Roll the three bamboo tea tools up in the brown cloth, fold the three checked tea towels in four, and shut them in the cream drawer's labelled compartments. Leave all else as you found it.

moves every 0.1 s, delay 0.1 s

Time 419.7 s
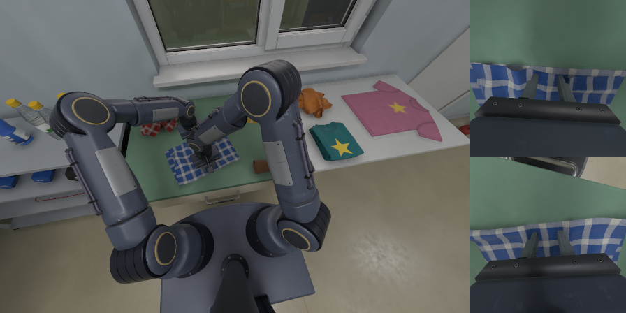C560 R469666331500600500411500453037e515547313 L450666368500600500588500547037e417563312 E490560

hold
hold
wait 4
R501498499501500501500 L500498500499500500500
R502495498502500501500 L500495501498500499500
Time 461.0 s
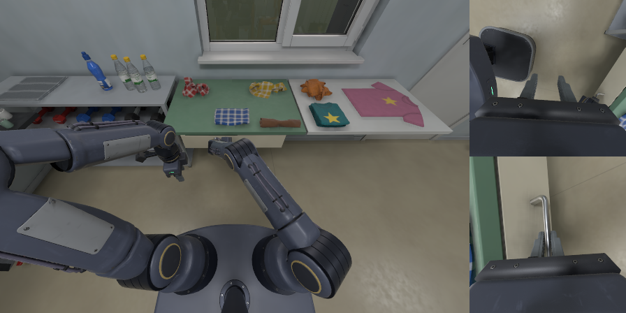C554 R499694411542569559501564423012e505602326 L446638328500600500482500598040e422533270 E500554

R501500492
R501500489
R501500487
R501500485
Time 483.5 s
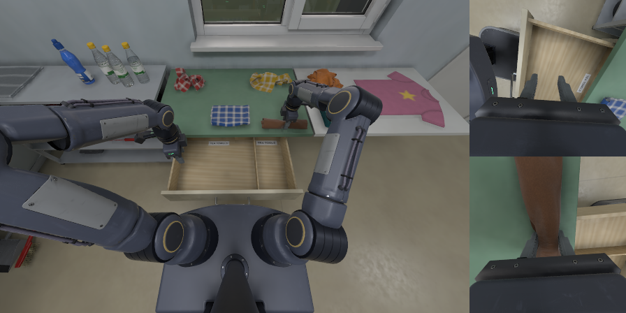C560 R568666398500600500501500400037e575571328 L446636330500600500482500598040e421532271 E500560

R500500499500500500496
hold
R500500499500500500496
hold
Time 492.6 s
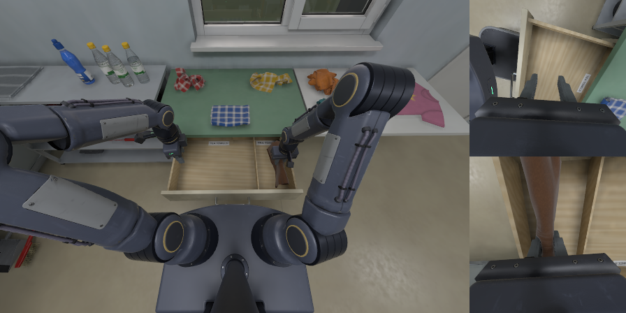C560 R556678345500600500400500494020e561547313 L446636330500600500482500598040e422532271 E500560

R504511499
R504511500
R503511500
R502510500
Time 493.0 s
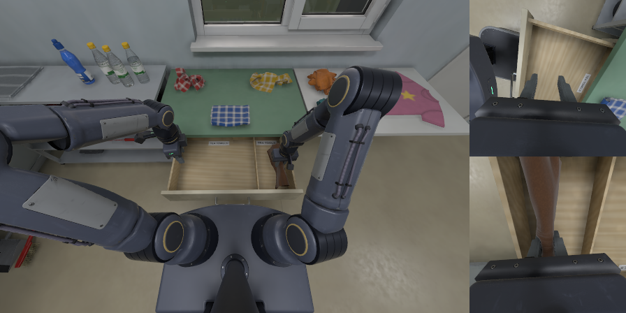C560 R557684345500600500400500494020e562551317 L446636330500600500482500598040e422532271 E500560

R500510499
R498509499
R496509499
R495508500
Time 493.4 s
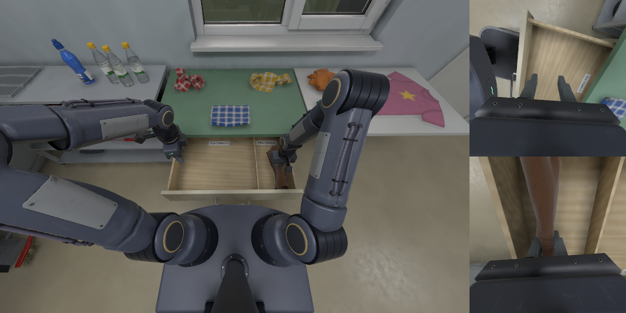C560 R557688345500600500400500494020e561555320 L446636330500600500482500598040e422532271 E500560

R494508500
R493508500
R492508500
R493507499
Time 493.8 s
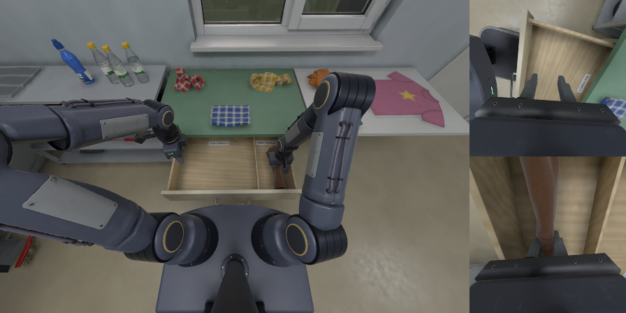C560 R554692345500600500400500494020e559558324 L446636330500600500482500598040e422532271 E500560

R493506500
R493506500
R492506500
R492506499
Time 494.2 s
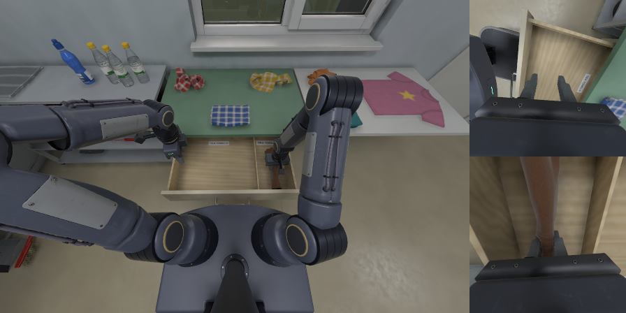C560 R551695345500600500400500494020e555560326 L446636330500600500482500598040e422532271 E500560

R492506499
R493505500
R493505500
R493505500
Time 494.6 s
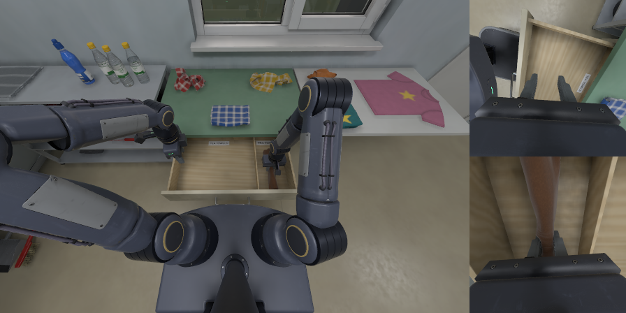C560 R548698345500600500400500494020e552563328 L446636330500600500482500598040e422532271 E500560

R493505499
R493504499
R493504499
R494504499
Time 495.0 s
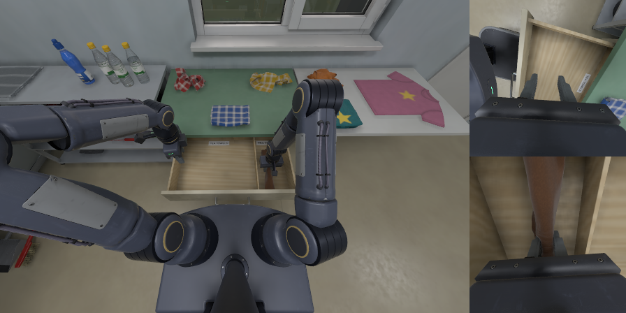C560 R544700345500600500400500494020e549565329 L446636330500600500482500598040e422532271 E500560

R496503499
R497502500
hold
R500501499500500501496
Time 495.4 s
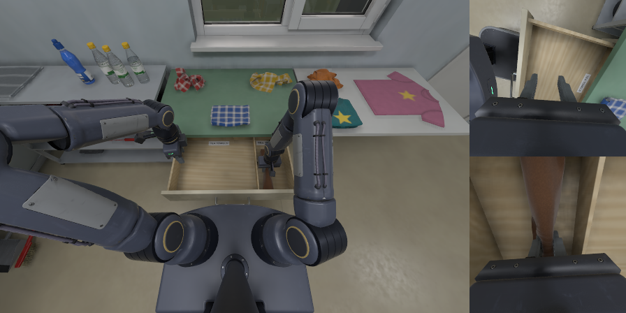C560 R543701345500600500400500494018e547566330 L446636330500600500482500598040e422532271 E500560

R500500499
hold
hold
hold
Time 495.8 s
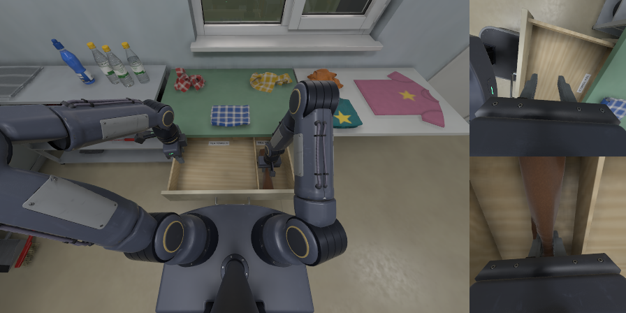C560 R543702345500600500400500494017e548566330 L446636330500600500482500598040e422532271 E500560

hold
hold
hold
hold
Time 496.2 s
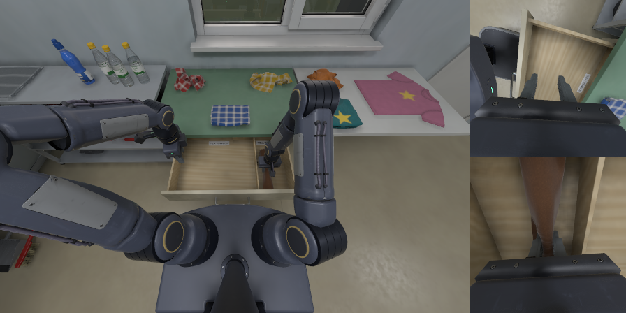C560 R543702345500600500400500494017e548566330 L446636330500600500482500598040e422532271 E500560

hold
R501500499500500499510
R501500499500500499507
hold
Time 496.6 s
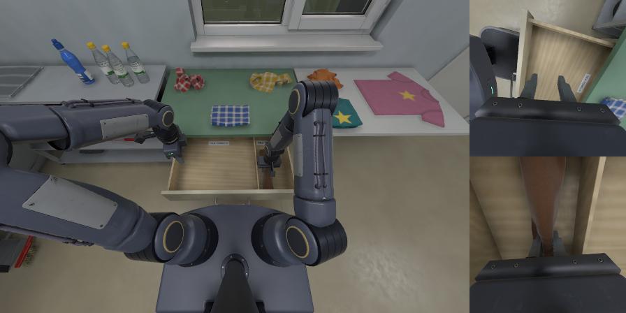C560 R543702345500600500400500494017e547566330 L446636330500600500482500598040e422532271 E500560

hold
hold
hold
hold
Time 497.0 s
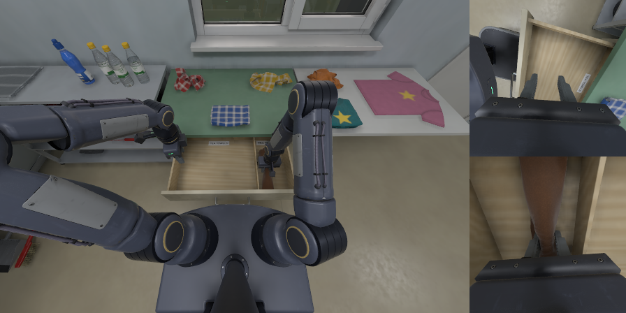C560 R543702345500600500400500494026e547566330 L446636330500600500482500598040e422532271 E500560

hold
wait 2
R500499500501500500508
hold
hold
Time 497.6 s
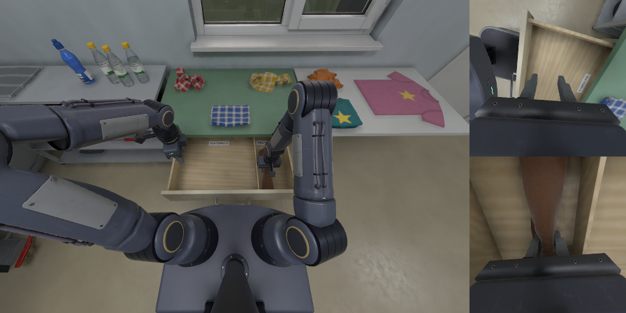C560 R543702345500600500400500494024e547566330 L446636330500600500482500598040e422532271 E500560

hold
hold
hold
R501500499500500501508
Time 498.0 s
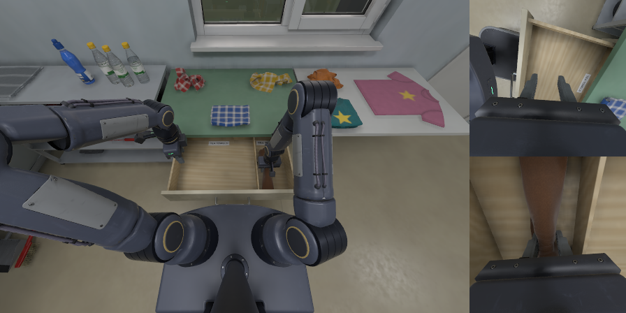C560 R543702345500600500400500494032e547566330 L446636330500600500482500598040e422532271 E500560

hold
R501499499500500500500
hold
R500499499500500500506
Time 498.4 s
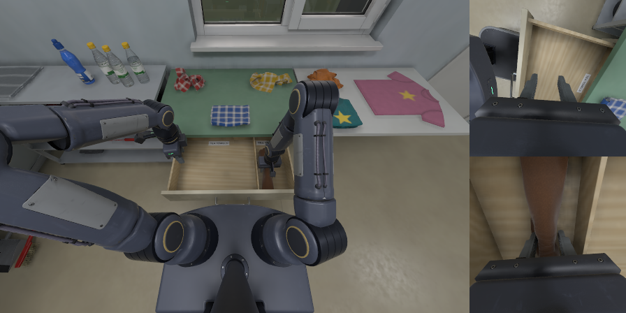C560 R543702345500600500400500494040e547566330 L446636330500600500482500598040e422532271 E500560

hold
R501500500
hold
R500500499500500500506
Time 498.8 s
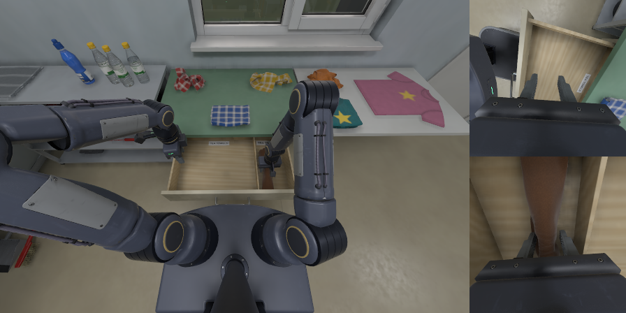C560 R543702345500600500400500494046e548566330 L446636330500600500482500598040e422532271 E500560

R500499499
hold
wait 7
R500498499
R500496499
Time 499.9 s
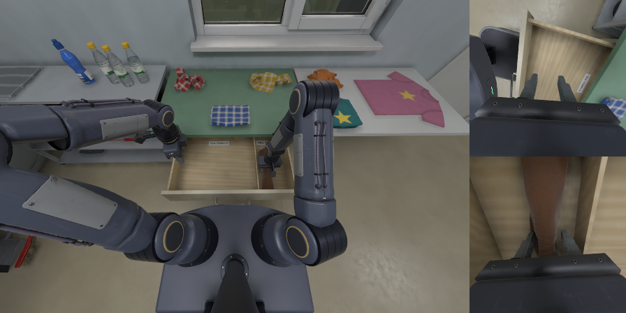C560 R543702345500600500400500494052e548566330 L446636330500600500482500598040e422532271 E500560

R500491499
R500486500
R500482500
R501480499
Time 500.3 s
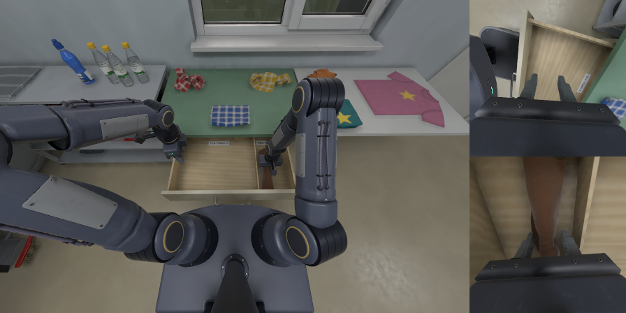C560 R543697345500600500400500494052e548563328 L446636330500600500482500598040e422532271 E500560

R501478499
R500476499
R499476500
R500476500500499500500
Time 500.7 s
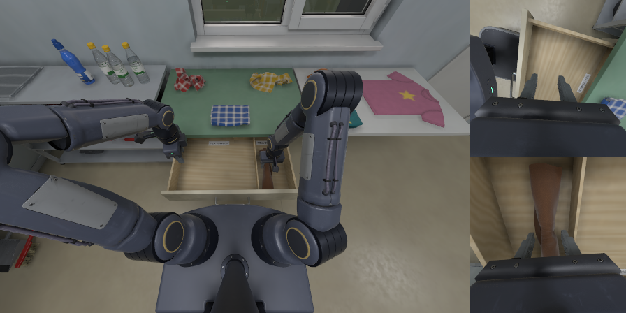C560 R543687345500600500400500494052e550555322 L446636330500600500482500598040e422532271 E500560

R499474500500498500500
R498470502500496500500
R497468504500495500500
R496469505500494500500
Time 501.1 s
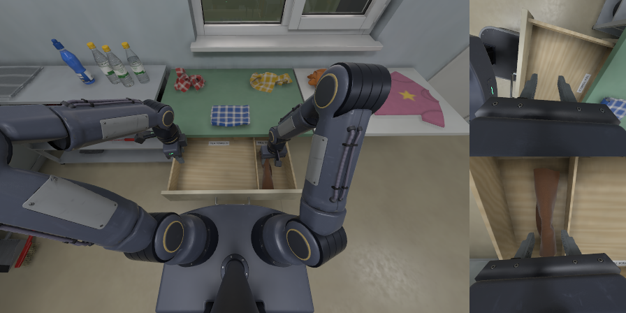C560 R543675346500600500401500490052e552547314 L446636330500600500482500598040e422532271 E500560

R496472505500494500500
R497478503500496500500
R498486502500497500500
hold
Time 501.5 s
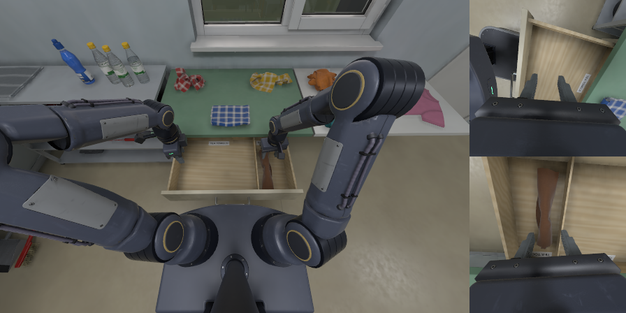C560 R541665348500600501402500483052e555541307 L446636330500600500482500598040e422532271 E500560

hold
hold
R499497502500497500500 L502500504
R497494505500493500500 L504501510500501500500
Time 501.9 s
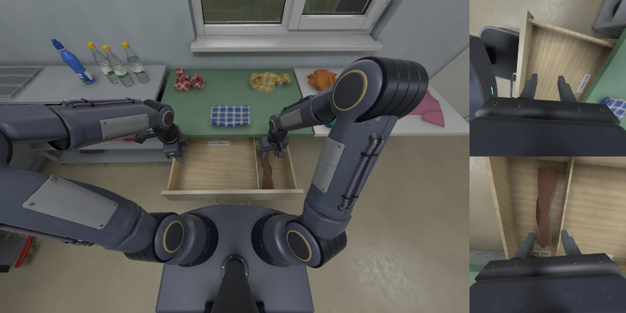C560 R541664348500600500402500481052e555541306 L446636330500600500482500598040e422532271 E500560

R495491509500490500500 L506502515
R494489511500488500500 L507503518500501500500
R492487513500486500500 L508503521500502500500
R491486515500484500500 L509504524501502500504
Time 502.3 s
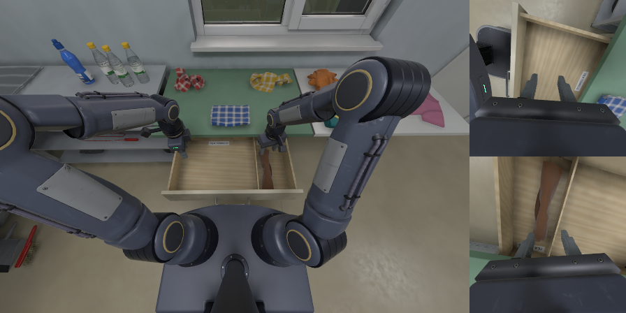C560 R538660353500600500406500466052e556541306 L449638337500600499484501599040e422533278 E500560

R490486516500482500500 L511504527501502500500
R490486517500482500500 L511504529500502500500
R490487518500482500500 L511505531500502500500
R490488518500481500500 L512505532501503500500
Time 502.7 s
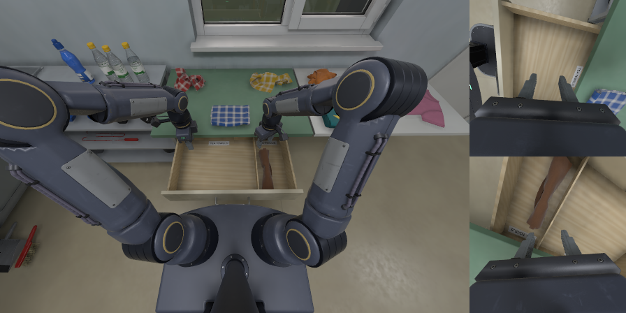C560 R534654360500600500418500442052e557542307 L453640350500600499487501599044e425536290 E500560

R490490518500482500500 L513505533501503500500
R490492518500483500500 L513505534501502500500
R489495519500483500500 L512505534500502500500
R488496520501483500500 L512505534500503500504
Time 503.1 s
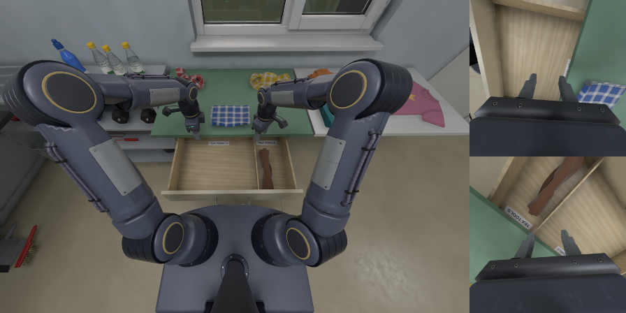C560 R529650368500600500437500423052e557544310 L458642364500600500491500600044e429542302 E500560

R488497523501483500500 L512505532501503500500
R487497524500482500500 L512505531501502500508
R486497526500481500500 L511505530501502500500
R486497527500481500500 L510505528501502500500
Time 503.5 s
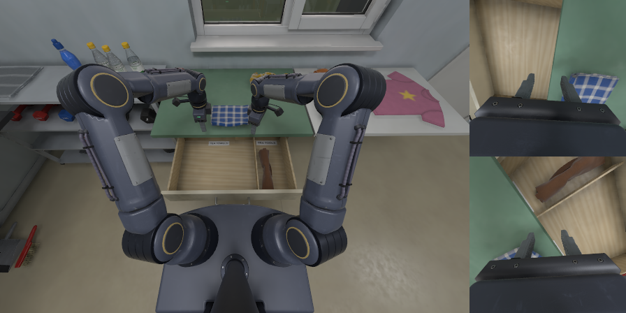C560 R524649378500600500460500408052e555550317 L463645379500600500495500600052e434550314 E500560

R486497526500482500500 L510503526500502500500
R487498524500483501500 L509503523500502500500
R488498522501484501500 L508503520
R489498519501487500500 L506502517501501500500
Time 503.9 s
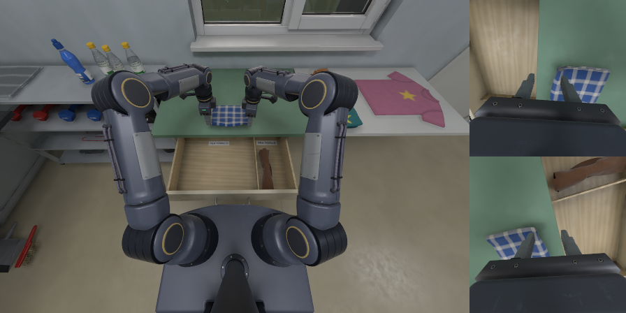C560 R518648390500600499486499401052e551559324 L467647390500600500498500600052e438558322 E500560

R492498515501490500500 L505501513
R494499510500492500500 L504501509500501500500
R497499505 L502500504
R499499501
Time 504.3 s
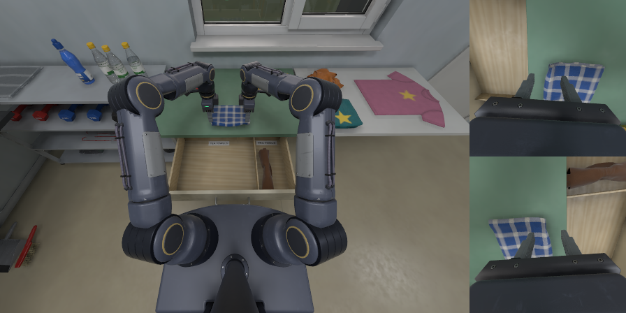C560 R514648396500600499501499400052e548565328 L469648396500600500499500600052e442563326 E500560

L500499499501500500500
hold
hold
hold
R501503500501500500500 L500504500
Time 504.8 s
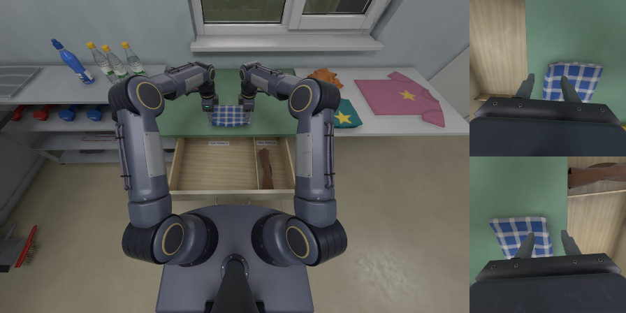C560 R514648396500600500500500400052e547565329 L469648396500600500499500600052e442563326 E500560

R501508501502500500494 L501509500501500500494
R502513502502500500500 L501513501502500500500
R502516502503500500500 L501515501503500500500
R502518502503500500500 L501518501503500500500
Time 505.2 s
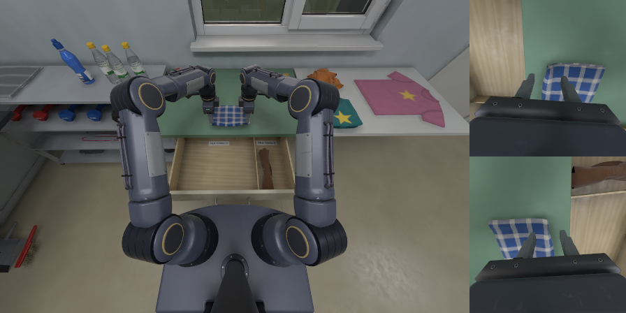C560 R515652397500600502501502400046e548566329 L469652396500600502499498600051e442564327 E500560

R502517502503500500496 L501517501503500500496
R502516502 L501516500502500500500
R501514501501500500500 L501514500502500500500
R500511500 L501512500
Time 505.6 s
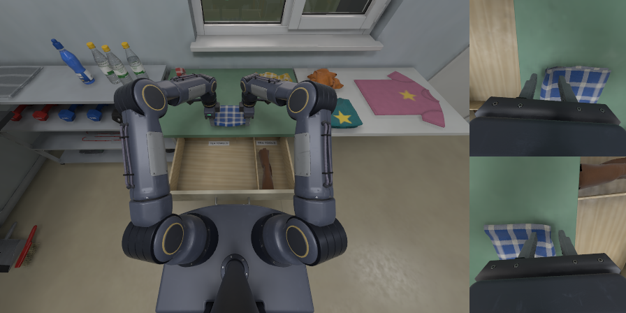C560 R515660398500600505501505400042e548568331 L470660397500600506499494600042e442566328 E500560

R500510499 L500510499
R500509499 L500508499
R500508499 L500507499
R501506499 L500507499
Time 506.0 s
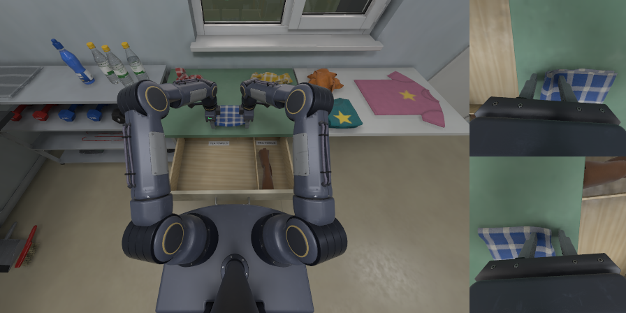C560 R515664398500600506500506400042e547571332 L470664397500600506499494600042e442568330 E500560

R501505499 L500505499
R500503500 L500503499
R500502500500500500494 L500502500500500500494
R500502501 L500502501
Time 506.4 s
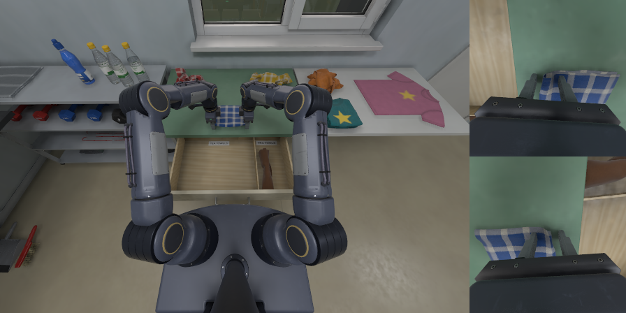C560 R515666399500600506500506400042e547572333 L470666398500600507499493600042e443569331 E500560

R501502501500500500492 L500502502499500500492
R501502502
R501502501500500500493 L500502500499500500493
R500502501 L500502501
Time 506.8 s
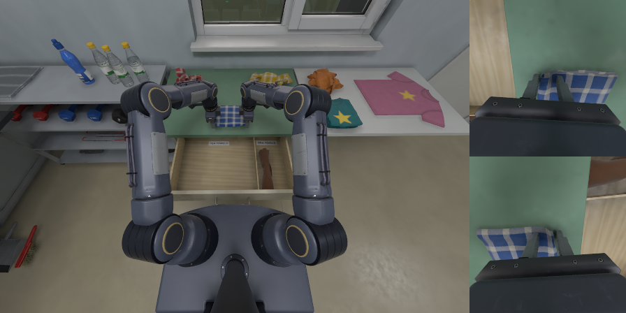C560 R515666400499600507500507400028e547572333 L470666399500600507499493600028e443570331 E500560

R500502500499500499494 L500503501499500500494
R500502501 L500503501
R501502501499500500496 L500503500500500500496
R501502501 L500503501
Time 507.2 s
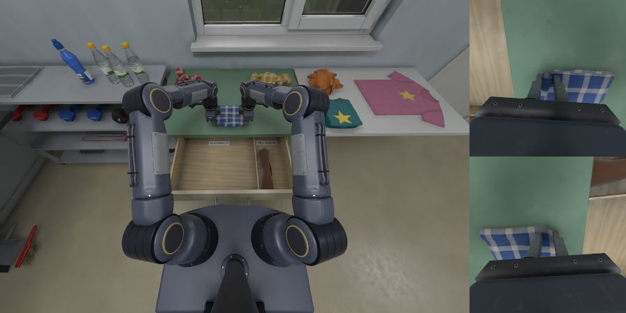C560 R515666401500600507500507400019e546573334 L470666400500600507499493600019e443571332 E500560

R501502501500500500494 L499503501499500500494
R500502501 L499503501
R500503501499500500496 L500503501499500500495
R501503501 L500503501
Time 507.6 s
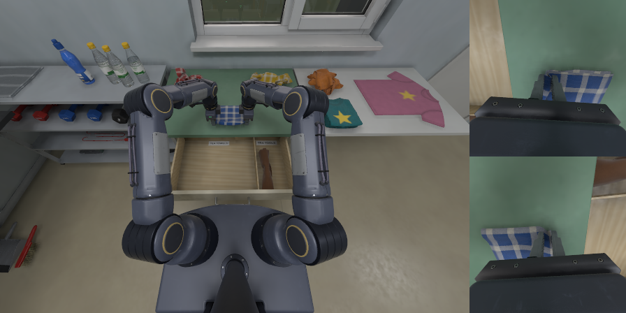C560 R515666402499600507501507400011e547574334 L470666401500600507499493600013e443572332 E500560

R501503501500500499496 L500503501500500500495
R500503502500500499500 L499503502
R500503501 L499503502500500500495
R500503500499500500503
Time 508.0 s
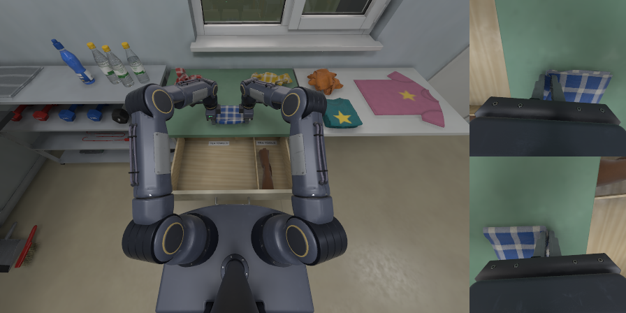C560 R515666403500600507501507400005e546575334 L470666402500600507499493600012e444572332 E500560

hold
R501503499500500500500
hold
hold
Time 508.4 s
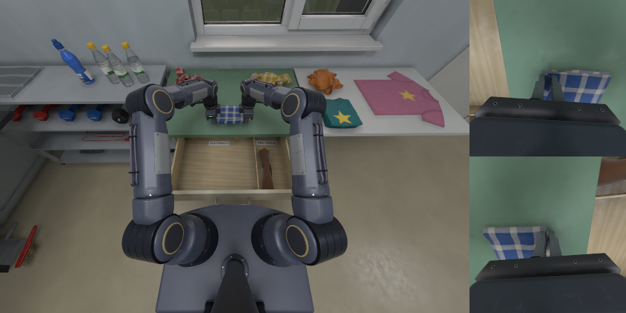C560 R515666403499600506501506400006e546576335 L470666402500600507499493600012e444573333 E500560

R500499499500500500500 L500499499500500500500
hold
R500500499
L500500499
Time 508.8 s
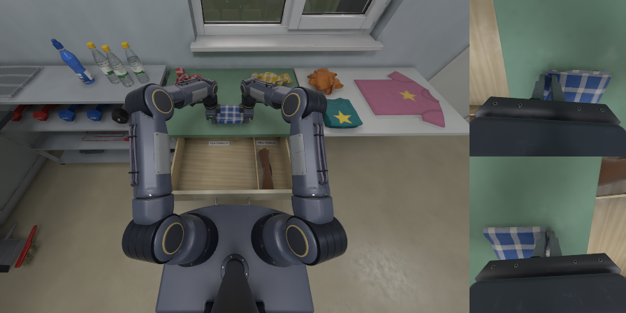C560 R515666403499600506501506400006e546575334 L470665402500600507499493600011e444572332 E500560

hold
R500500499500500500497
L500500500
L500501500
L500501500
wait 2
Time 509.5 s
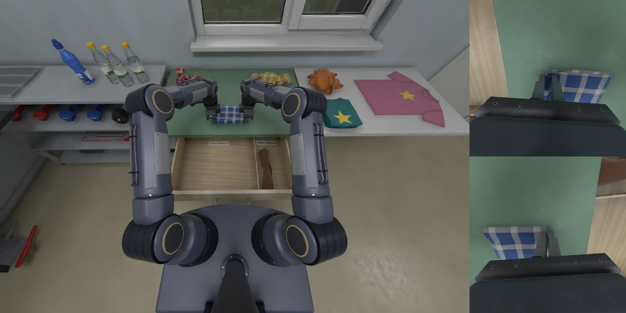C560 R515666403499600506501506400003e546575334 L470665402500600507499493600011e444573332 E500560

R500500500500500500497
hold
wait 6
R500498500 L500498501
R500495501 L500496502499500500500
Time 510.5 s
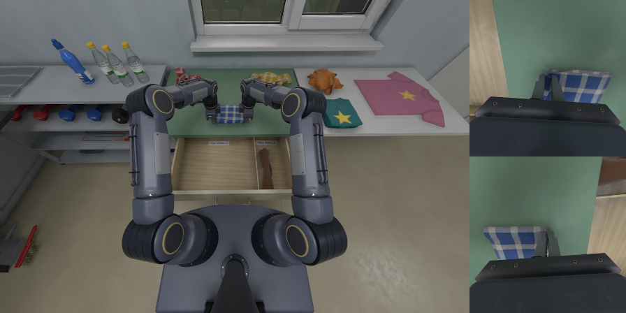C560 R515666403499600506501506400003e546575334 L470665402500600507499493600011e444573332 E500560

R500492501499500500500 L500493502
R500490502 L500491502499500500500
R501489502499500499500 L500489503498500500497
R501487503499500499500 L500488504
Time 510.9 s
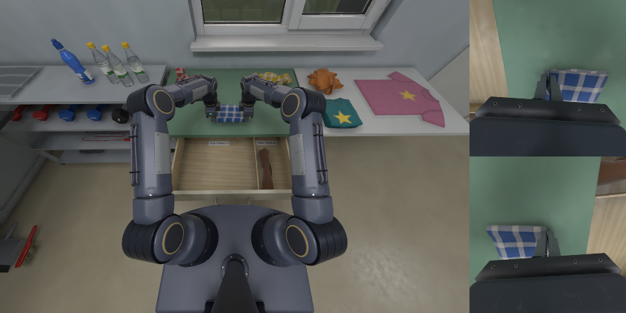C560 R515663404499600505501505400003e546575334 L470663403500600506499494600005e444573332 E500560

R500487503 L500487504
R500486503499500500500 L500485503
R500485503 L500484503
R500484503501500500500 L500484504500500500497
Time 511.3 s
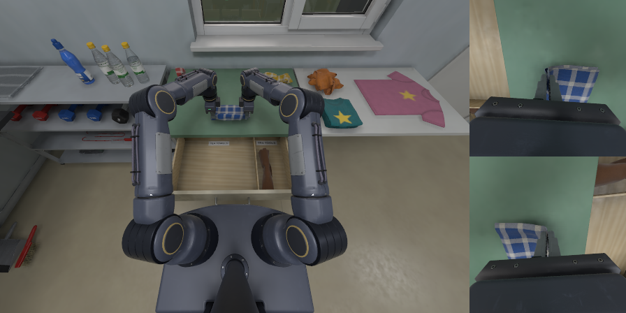C560 R515658406500600504501504400003e545576334 L470658405500600504499496600004e445573333 E500560

R500483503 L500483504501500501500
R500481504502500500500 L500481505
R500480504502500500500 L499480505502500500500
R499479505502500500500 L499480504502500500500
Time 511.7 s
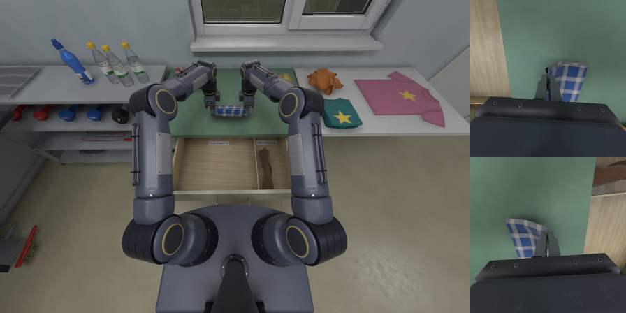C560 R515650408500600505501505400003e544574334 L470650408500600505499495600004e446572332 E500560

R499479504502500500500 L499479503503500500500
R500480503502500500500 L499480503
R500480501 L499480502
R499481501501500500500 L499481501501500500500
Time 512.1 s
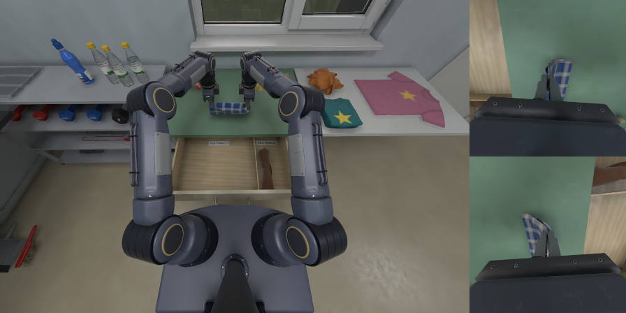C560 R515642410500600508501508400003e543572333 L469642410500600508499492600004e446570331 E500560

R498481499 L498481499
R498481497 L498481497
R497481495 L497481495
R497482494 L496481494
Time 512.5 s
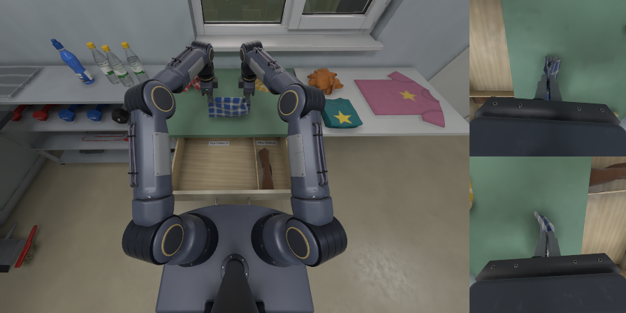C560 R514634410500600509501509400003e542570331 L469634410500600509499491600004e447567329 E500560

R496484494 L496483494
R497486495 L497486495
R499491497 L498491497
R500495498 L499495498
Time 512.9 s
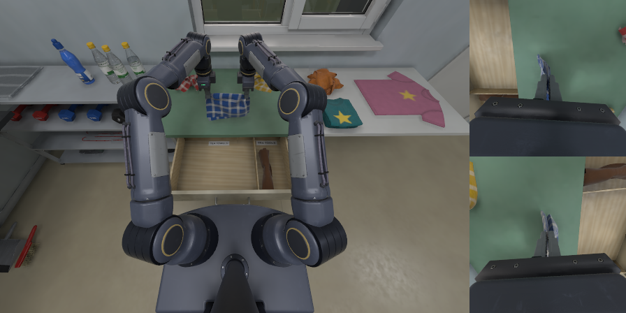C560 R512627408500600509501509400003e541568330 L467627408500600509499491600004e445564327 E500560

hold
R500499498
hold
hold
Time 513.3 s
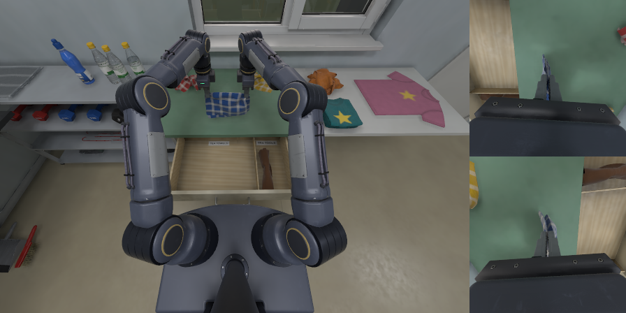C560 R512626408500600509501509400003e541567330 L467626408500600509499491600004e445564327 E500560

hold
hold
hold
hold
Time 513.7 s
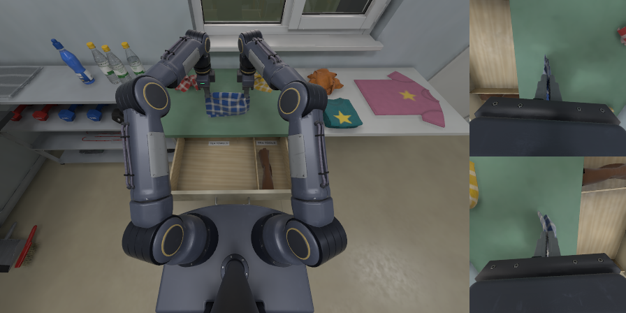C560 R512626408500600509501509400003e541567330 L467626408500600509499491600004e445563327 E500560

hold
hold
hold
hold
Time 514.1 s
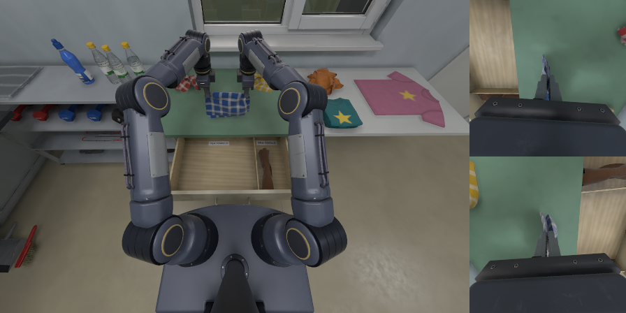C560 R512626408500600509501509400003e541567330 L467626408500600509499491600004e445563327 E500560

hold
hold
hold
hold
